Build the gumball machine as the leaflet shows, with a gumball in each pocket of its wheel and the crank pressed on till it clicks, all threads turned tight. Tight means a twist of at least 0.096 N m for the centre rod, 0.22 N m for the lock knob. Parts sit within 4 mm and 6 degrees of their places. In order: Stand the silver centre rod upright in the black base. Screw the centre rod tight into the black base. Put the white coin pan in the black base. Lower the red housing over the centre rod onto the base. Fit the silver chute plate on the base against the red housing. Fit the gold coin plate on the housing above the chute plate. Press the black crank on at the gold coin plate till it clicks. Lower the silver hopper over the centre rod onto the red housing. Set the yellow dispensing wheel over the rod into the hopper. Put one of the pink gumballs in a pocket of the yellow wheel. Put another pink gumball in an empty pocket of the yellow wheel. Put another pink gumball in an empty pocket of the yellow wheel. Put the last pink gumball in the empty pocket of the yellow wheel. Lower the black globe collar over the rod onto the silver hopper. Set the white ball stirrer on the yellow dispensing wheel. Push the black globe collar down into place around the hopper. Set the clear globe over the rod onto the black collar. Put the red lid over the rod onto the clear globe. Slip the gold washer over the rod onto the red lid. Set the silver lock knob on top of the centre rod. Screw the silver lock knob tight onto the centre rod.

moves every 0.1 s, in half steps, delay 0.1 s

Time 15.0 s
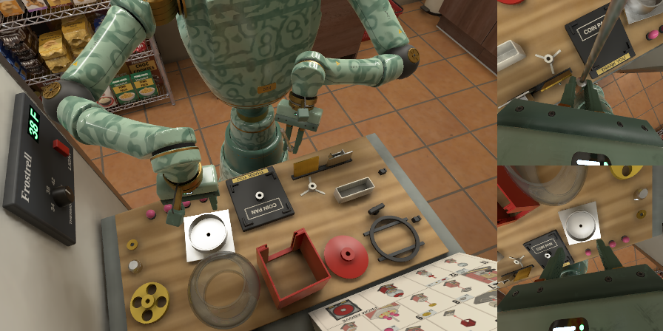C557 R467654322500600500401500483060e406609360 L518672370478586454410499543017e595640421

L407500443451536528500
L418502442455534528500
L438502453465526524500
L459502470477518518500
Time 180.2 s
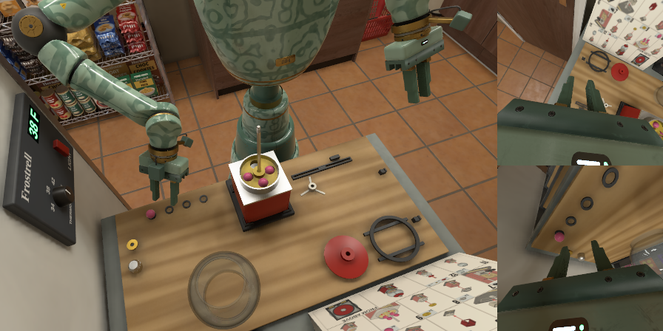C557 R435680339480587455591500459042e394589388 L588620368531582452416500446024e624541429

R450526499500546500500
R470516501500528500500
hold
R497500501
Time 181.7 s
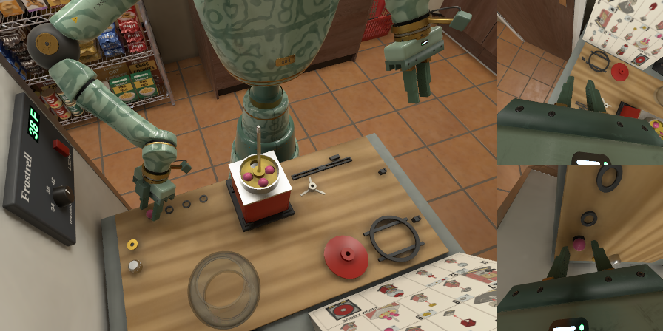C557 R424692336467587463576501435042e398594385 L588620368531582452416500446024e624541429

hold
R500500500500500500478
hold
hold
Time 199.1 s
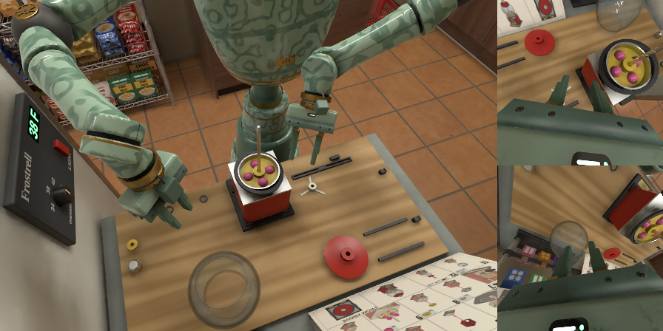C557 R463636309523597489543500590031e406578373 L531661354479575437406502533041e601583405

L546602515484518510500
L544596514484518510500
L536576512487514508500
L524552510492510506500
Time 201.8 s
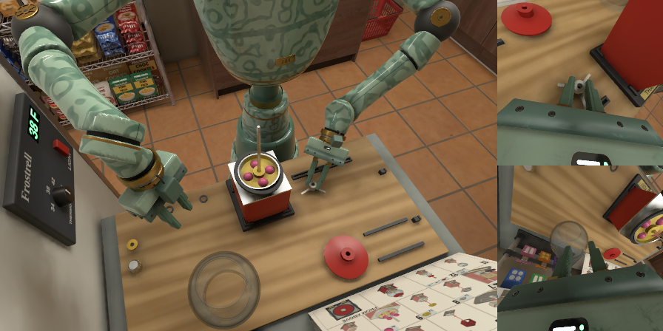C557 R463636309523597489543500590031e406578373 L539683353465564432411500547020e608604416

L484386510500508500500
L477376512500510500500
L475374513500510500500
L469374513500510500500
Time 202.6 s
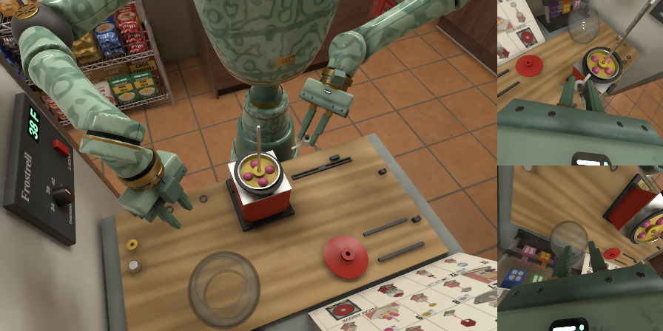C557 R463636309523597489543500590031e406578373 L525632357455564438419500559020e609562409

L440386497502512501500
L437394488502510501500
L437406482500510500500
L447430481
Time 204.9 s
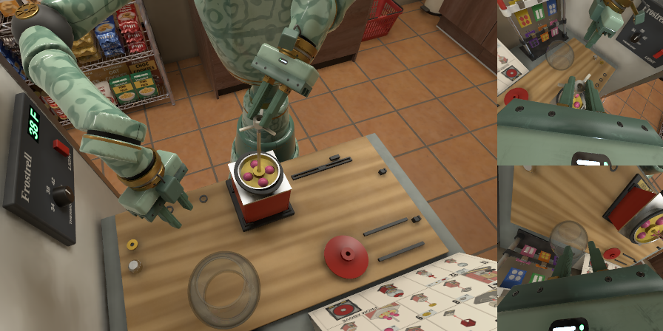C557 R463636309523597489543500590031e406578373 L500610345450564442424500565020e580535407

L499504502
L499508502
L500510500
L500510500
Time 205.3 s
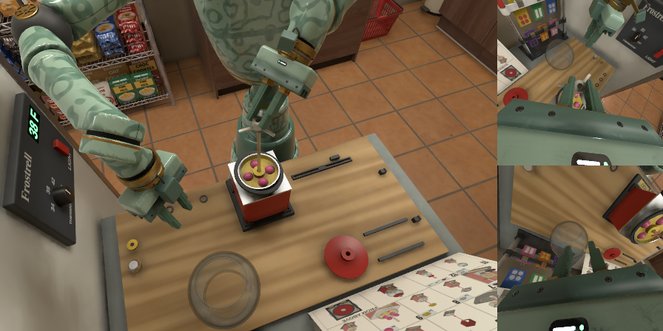C557 R463636309523597489543500590031e406578373 L500611345450564442424500566020e580537406

L499510502500498500500
L499510502
L499510502
L500510500
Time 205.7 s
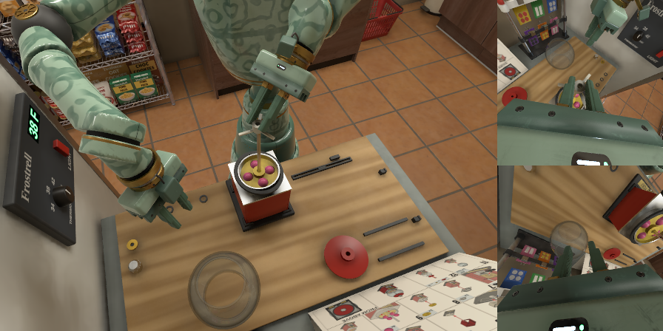C557 R463636309523597489543500590031e406578373 L500613345450564441424500565020e581539405

L500510500
L499510502
L499510502
L499498502
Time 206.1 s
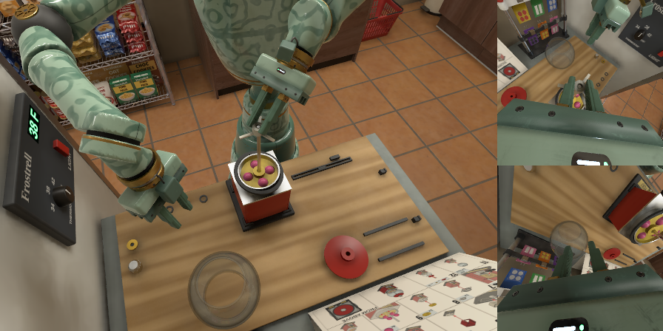C557 R463636309523597489543500590031e406578373 L500616345451564441424501565020e581541404

L500492500
hold
hold
hold
hold
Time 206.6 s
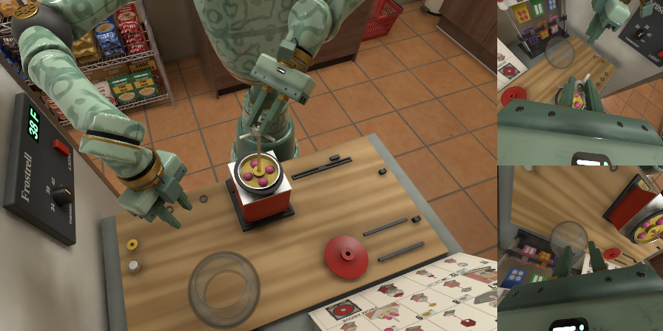C557 R463636309523597489543500590031e406578373 L500615345450564442424500565020e581540405

L502500501
L502502501497500501500
hold
hold
hold
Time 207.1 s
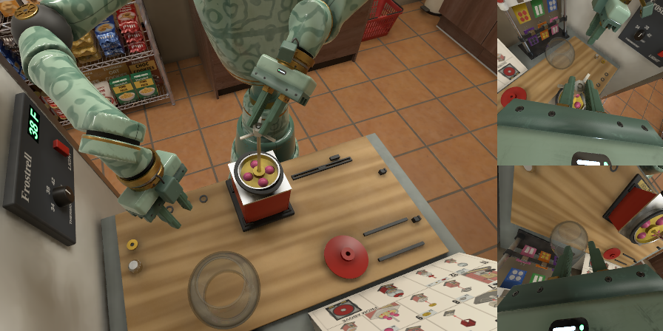C557 R463636309523597489543500590031e406578373 L500615345450563441424501565020e582542404

hold
L499500502
L499502502
L499504502
L499506502
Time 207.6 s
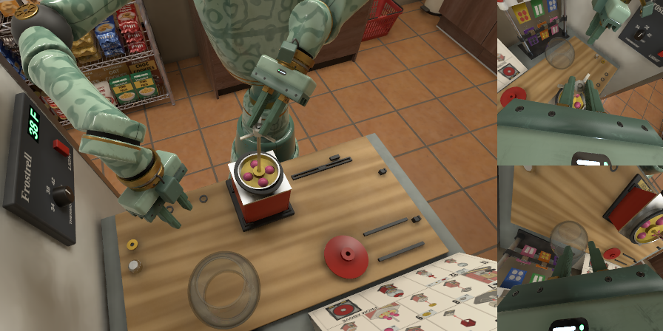C557 R463636309523597489543500590031e406578373 L500616345450563441424501565020e582542404

hold
hold
hold
L501526503
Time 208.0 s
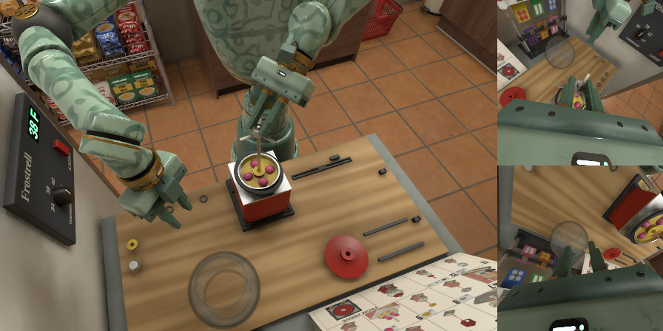C557 R463636309523597489543500590031e406578373 L500616345450563441424501565020e582543404

L499552502
L499570502
L499572502
L499576502
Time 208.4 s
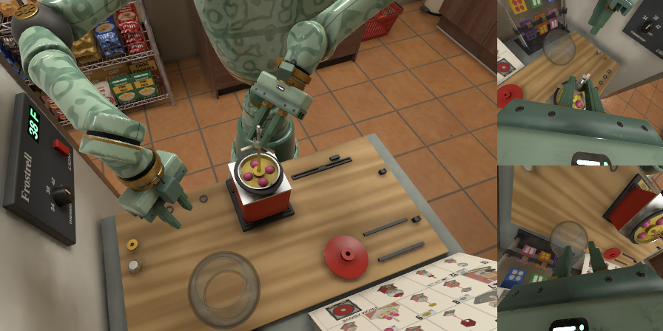C557 R463636309523597489543500590031e406578373 L500629345450564441424501565020e583556400

L499576502
L499576502
L499570502
L499554502
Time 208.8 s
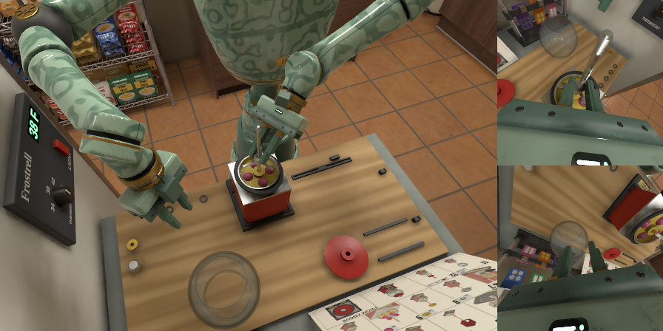C557 R463636309523597489543500590031e406578373 L500647345450564441424501565020e584571398

L499536502502500501500
L499518504
L499506502
hold
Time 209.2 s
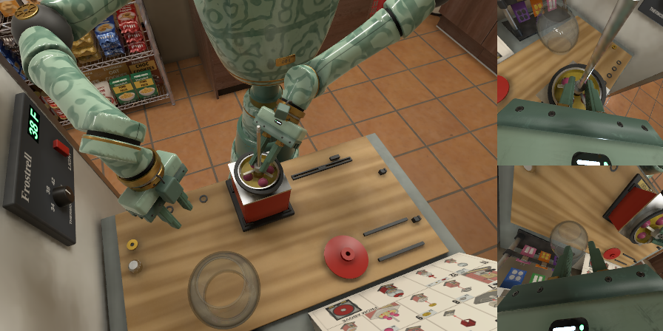C557 R463636309523597489543500590031e406578373 L500650345450564441424500565020e583575398

hold
L499500502
L499504504500502500500
L499506504500504500500
L499508504500506500500
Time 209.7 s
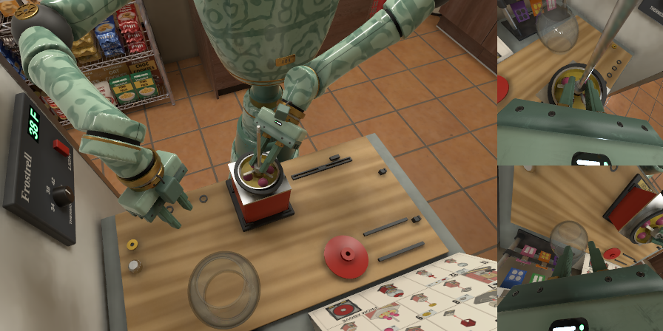C557 R463636309523597489543500590031e406578373 L500651345450564442425501566020e583576398

L499498502500500500500
L499496502500500500500
hold
hold
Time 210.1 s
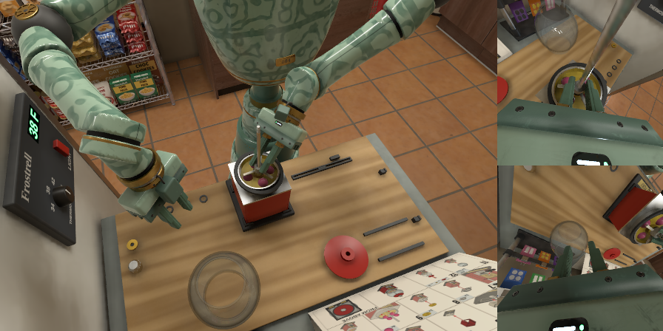C557 R463636309523597489543500590031e406578373 L500651345449564442425501566020e583575398

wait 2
R516508528500496500493 L497498503500502500514
R532518559500490500483 L501494504
R544526584499486502500 L512476514500502500500
R553528595501484503494 L524454524
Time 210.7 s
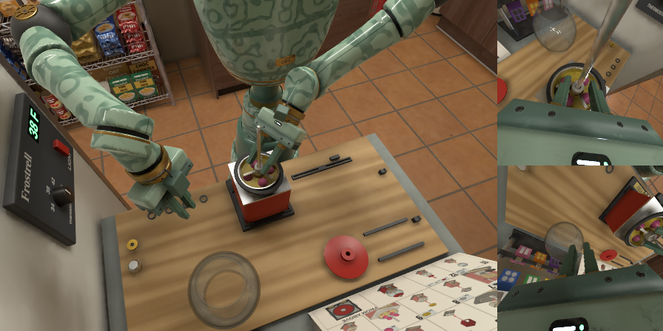C557 R467639317523597489539501592014e404579375 L500650345449564443426501567034e585574399

R557530603502482501500 L531438533
R556532600502482501500 L541438534503496499500
R553530597502484501500 L567448528506486496500
R551528590502486501500 L595462518508474494500
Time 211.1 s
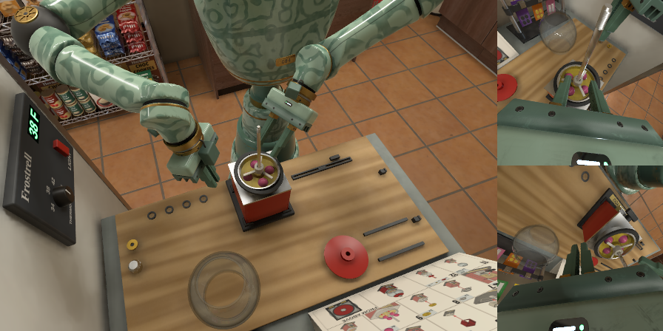C557 R480646340523597493526501596005e403582376 L510637353451565442423500564034e594561402

R539522567500488500500 L614474512511466493500
R524514541500492500504 L618482511513462492500
R510506520502496501504 L621484510513460492500
L621484510515460492500
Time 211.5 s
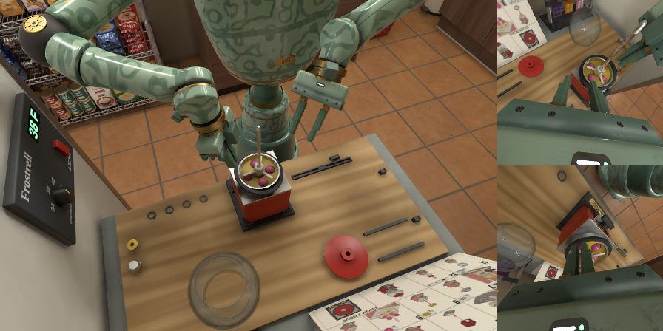C557 R486650350523597495521500598008e405584375 L534633355470572437410500543034e604550409

L620482511514460494500e545458544
L620482511514462494500e559476551
L616484512514464496500e563496552
R502498501500500500503 L604488510513466498500e560508549
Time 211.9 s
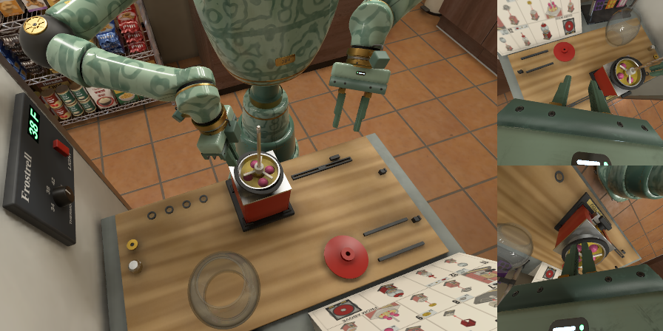C557 R486650350523597495520500598008e405584375 L555629357487578439402500521034e616545419

R500498500500500500503 L577490508509474497500e543514535
R499500502500500500495 L549494505507484498500e526508523
L522496503504492499500
hold
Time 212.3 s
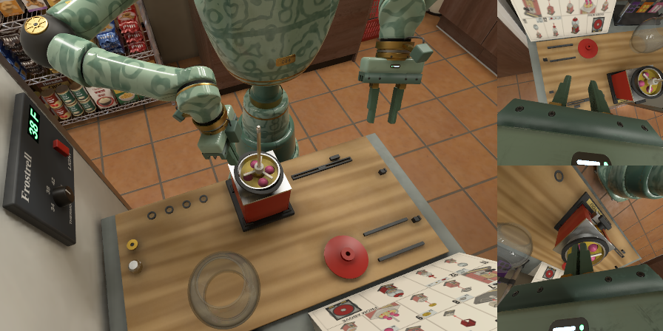C557 R486650350523597495520500598003e405584375 L569628359497582443400500505034e623546425

hold
R500498500
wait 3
R499502502
R497506501
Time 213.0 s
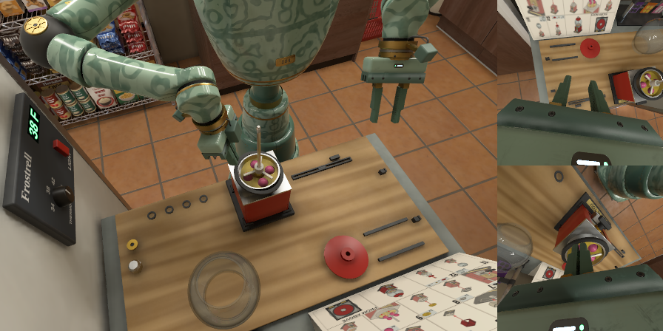C557 R486649350523597495520500598003e405584375 L569628359497582443400500504034e622546425

R497510501
R497512501498500499500
R499512504
R499510504
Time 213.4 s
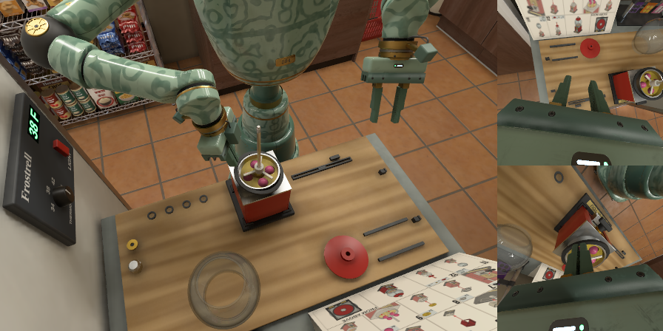C557 R486652350524597495520501598003e405585375 L569628359497582443400500504034e622546425

R497510503
R497512501
R497512501
R497510501
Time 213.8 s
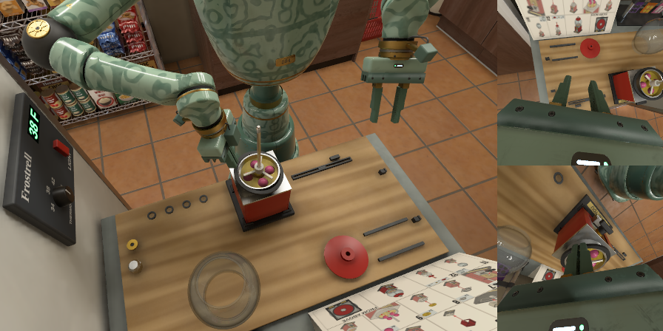C557 R485654350523597494520501598003e405586375 L569628359497582443400500504034e622546425

R497510501
R496512501
R496512501
R497510501
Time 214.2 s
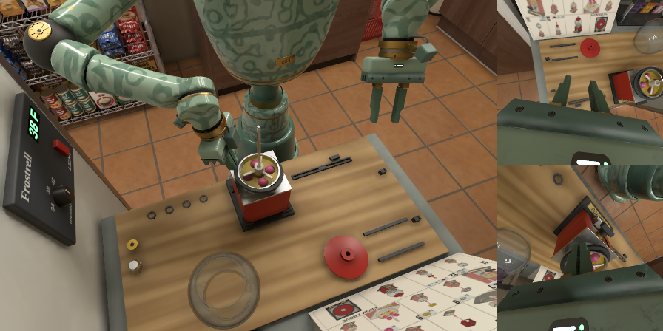C557 R485657350524597494520501598003e404587376 L569628359497582443400500504034e622546425

R497510501
R497506501
hold
R500500500
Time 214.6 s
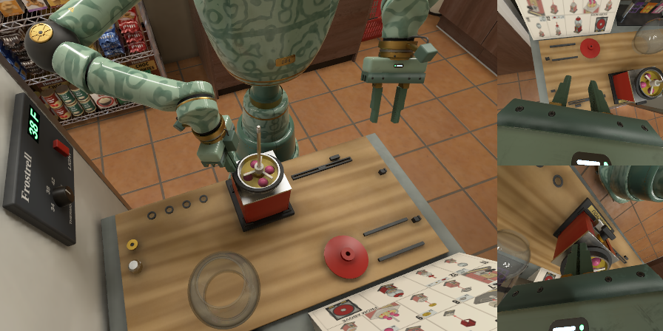C557 R484658351524597495520501598003e404587376 L569628359497582443400500504034e622546425

hold
hold
R496470501500492500505
R492444498500484500510
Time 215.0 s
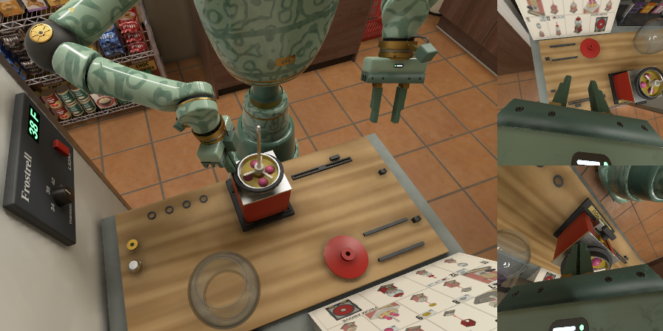C557 R484658351523597495520500598004e404587376 L569628359497582443400500504034e622546425

R502450488500464500500
R514476477500444500508e521488480
R521492469500434500500
R523496468500432500507
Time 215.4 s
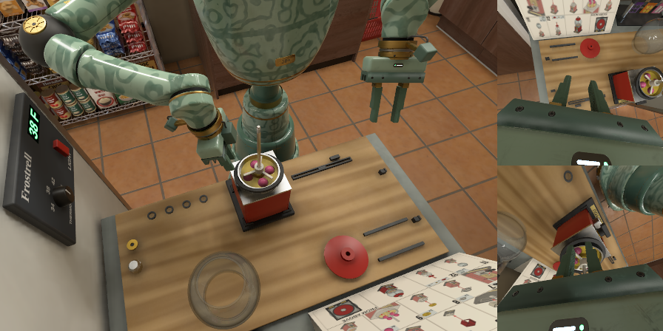C557 R485650347524597502490501599021e407584373 L569628359497582443400500504034e622546425

R522498471500432500500
R521498473498434499508
R521498475498434499500
R522498478497432501508
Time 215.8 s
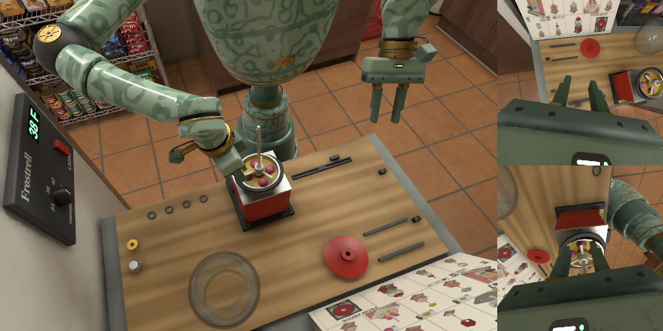C557 R490650340520597515440500580036e416586367 L569628359497582443400500504034e622546425

R524498478497432501500
R525500481500432500505
R526500485500434500500
R527500488498434499500
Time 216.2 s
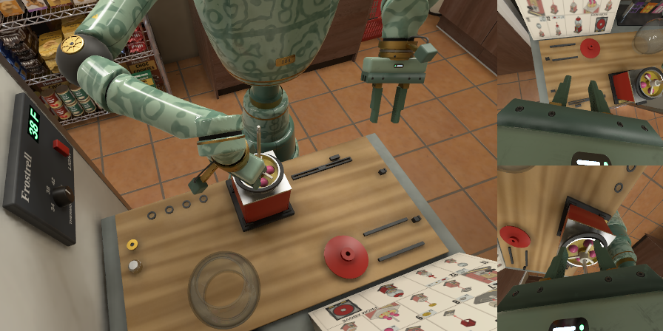C557 R495650336510597523409500542049e428587362 L569628359497582443400500504034e622546425

R528502490498434499500
R530504493498434499500
R532504493497434501500
R531504495497436501500
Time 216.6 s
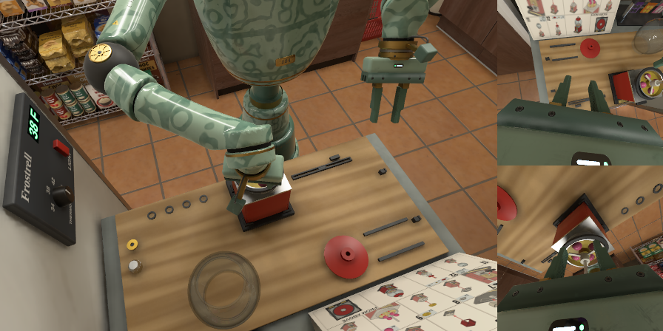C557 R501650334499597524400500495049e441589359 L569628359497582443400500504034e622546425

R524504497500448500500
R515504499500464500500
R506500500498482499500
hold
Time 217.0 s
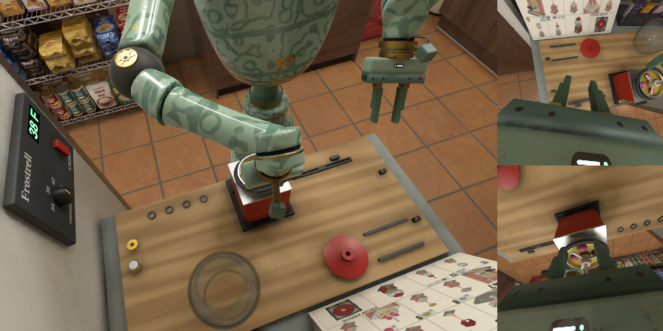C557 R505651333492597523406500467049e448590358 L569628359497582443400500504034e622546425

hold
hold
hold
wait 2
R499502502
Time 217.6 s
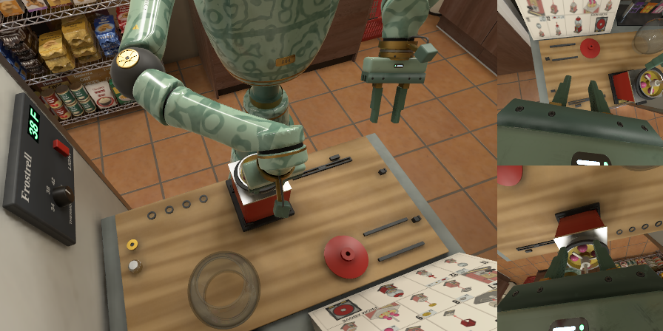C557 R505651334492597522406500467049e447590358 L569628359497582443400500504034e622546425

R499506502
R502510501
R502512501
R499512502
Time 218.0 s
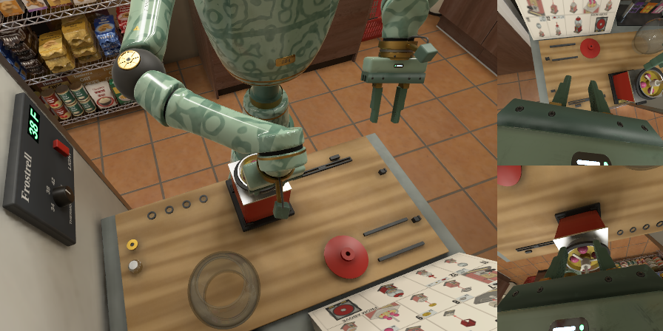C557 R505653334492597523406500467049e448592359 L569628359497582443400500504034e622546425

R499510502500498500500
R499510502
R500510500
R500510500
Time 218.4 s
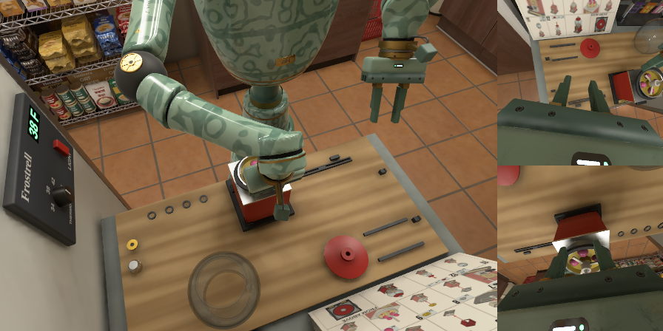C557 R505655334492597523406500466049e448593359 L569628359497582443400500504034e622546425

R500510500
R500514500
R500512500
R500510500
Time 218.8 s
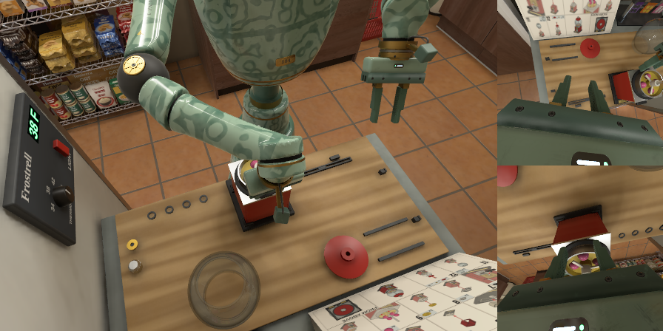C557 R505658333492597523406500466049e449594359 L569628359497582443400500504034e622546425

R500510500
R500510500
R500510500
R500508500
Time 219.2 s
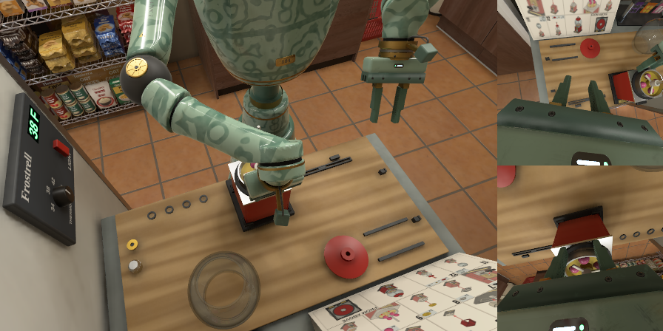C557 R505660333492597523406500466049e449596360 L569628359497582443400500504034e622546425

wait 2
R499498502
hold
R501484498
R503456490
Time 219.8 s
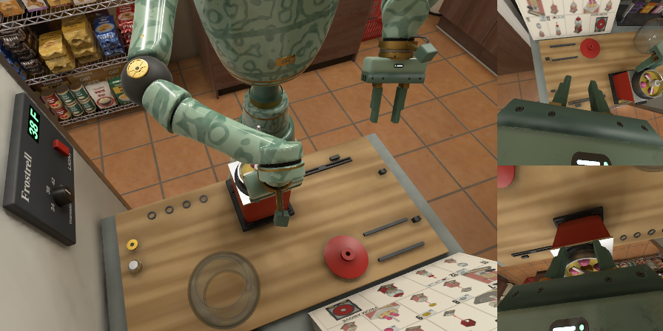C557 R505660333492597523406500466049e449596360 L569628359497582443400500504034e622546425

R495444469492506499516
R477454440478516495500
R459476413463526490529e449482501
R445496396453534489500
